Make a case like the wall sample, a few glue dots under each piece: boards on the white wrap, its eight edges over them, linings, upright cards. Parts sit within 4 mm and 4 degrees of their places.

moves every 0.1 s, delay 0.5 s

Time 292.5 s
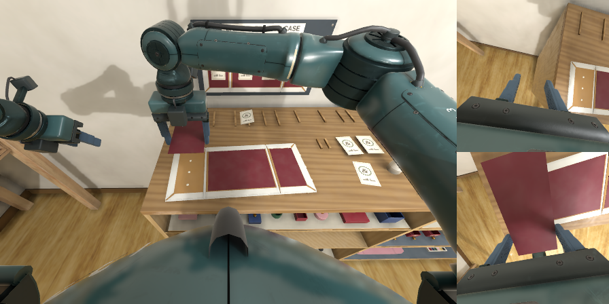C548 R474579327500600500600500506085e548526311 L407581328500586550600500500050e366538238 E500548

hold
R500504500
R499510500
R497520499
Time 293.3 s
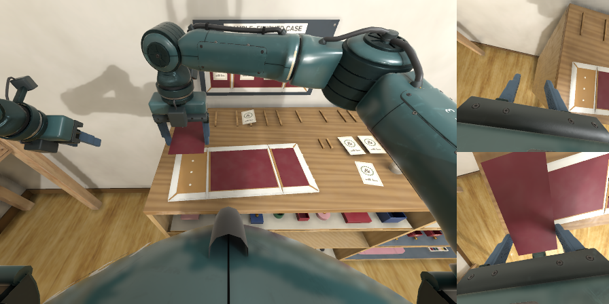C548 R474580327500600500600500506085e548526311 L407581328500586550600500500050e365538238 E500548

R495542499
R495537499
R496531499
R497522499
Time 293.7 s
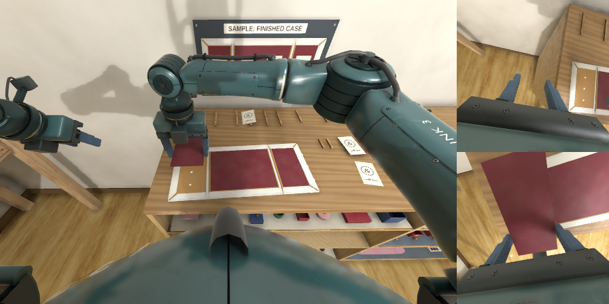C548 R472593326500600500600500506085e546533311 L407581328500586550600500500050e365538238 E500548

R498513499
R499506499
hold
R500500500500499500500
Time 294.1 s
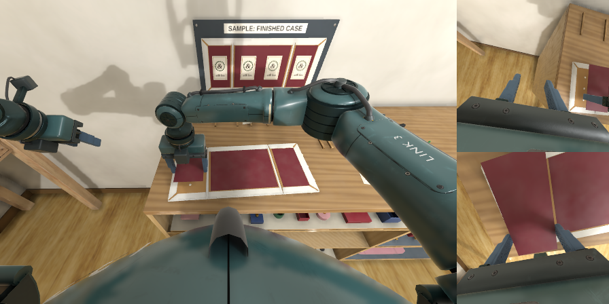C548 R470612326500600500600500506085e543544311 L407581328500586550600500500050e365538238 E500548

hold
hold
R501503499501499500496
R501507499502498500509
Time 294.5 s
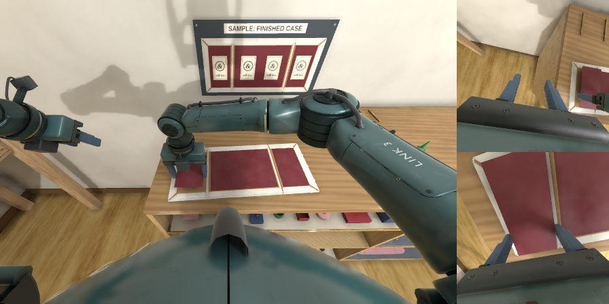C548 R469616325500600500600500506085e542546310 L407581328500586550600500500050e365538238 E500548

R501510499
R500510499
R500510500
R500508500
